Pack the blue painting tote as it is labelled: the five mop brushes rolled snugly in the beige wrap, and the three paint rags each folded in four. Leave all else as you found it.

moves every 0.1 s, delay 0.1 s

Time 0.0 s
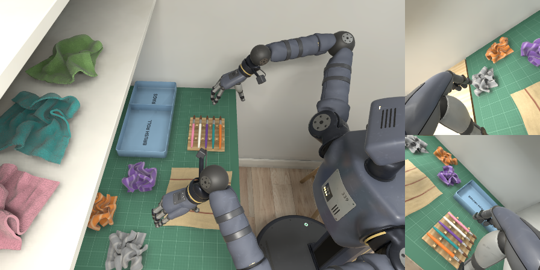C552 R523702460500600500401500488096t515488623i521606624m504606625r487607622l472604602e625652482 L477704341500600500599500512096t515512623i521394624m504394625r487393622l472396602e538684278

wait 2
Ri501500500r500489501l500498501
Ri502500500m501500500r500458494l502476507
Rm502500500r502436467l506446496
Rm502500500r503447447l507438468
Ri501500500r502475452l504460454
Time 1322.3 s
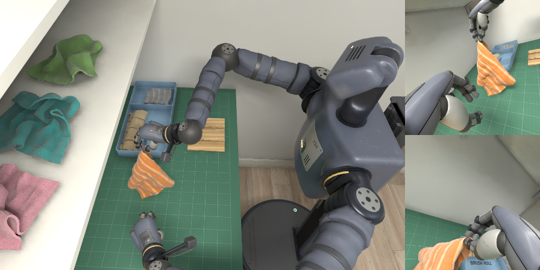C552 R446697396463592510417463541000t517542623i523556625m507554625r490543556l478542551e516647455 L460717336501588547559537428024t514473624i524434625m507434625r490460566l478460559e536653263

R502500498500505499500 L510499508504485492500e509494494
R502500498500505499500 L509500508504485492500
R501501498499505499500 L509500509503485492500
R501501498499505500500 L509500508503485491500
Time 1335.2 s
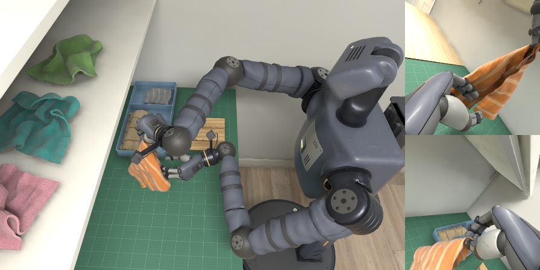C552 R452675391476593529447462576000t517542623i523556625m507554625r490543556l478542551e516641428 L462716393411526537538500592025t515473625i523433626m506433626r490460566l479460559e529721324

L491502503500502501500
L493501503500503501500
L493501504500504501500
L493502503501504500500t500499500i500501500
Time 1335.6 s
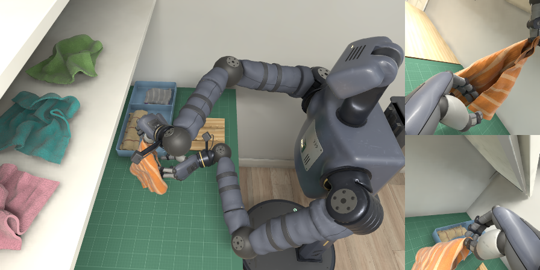C552 R452675391476593529447462576000t517542623i523556625m507554625r490543556l478542551e516641428 L459717395412525540541500591025t515473625i523433626m506433626r490460566l479460559e530722324

L494502503501504500500
L495501503500503501500
L497500502500502501500
hold
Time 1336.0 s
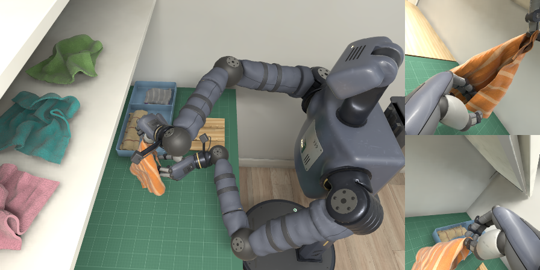C552 R452675391476593529447462576000t517542623i523556625m507554625r490543556l478542551e516641428 L456718396414524545546500589024t515473625i523434626m506433626r490460566l479460559e530721323

L500500501
hold
hold
hold
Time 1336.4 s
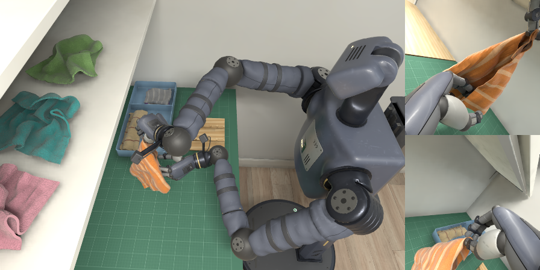C552 R452675391476593529447462576000t517542623i523556625m507554625r490543556l478542551e516641428 L456718397414524545546500589024t515473625i523434626m506433626r490460566l479460559e530721323

hold
hold
hold
hold
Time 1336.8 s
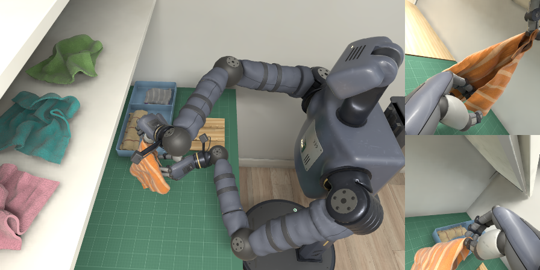C552 R452675391476593529447462576000t517542623i523556625m507554625r490543556l478542551e516641428 L456718397414524545546500589024t515473625i523434626m506433626r490460566l479460559e530721323

hold
hold
hold
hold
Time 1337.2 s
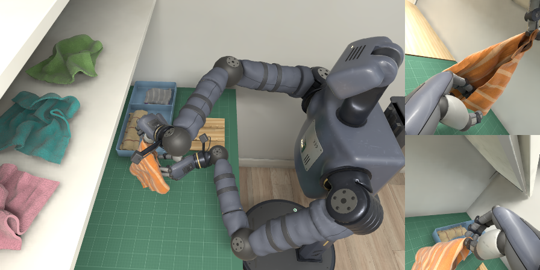C552 R452675391476593529447462576000t517542623i523556625m507554625r490543556l478542551e516641428 L456718397414524545546500589024t515473625i523434626m506433626r490460566l479460559e530721323

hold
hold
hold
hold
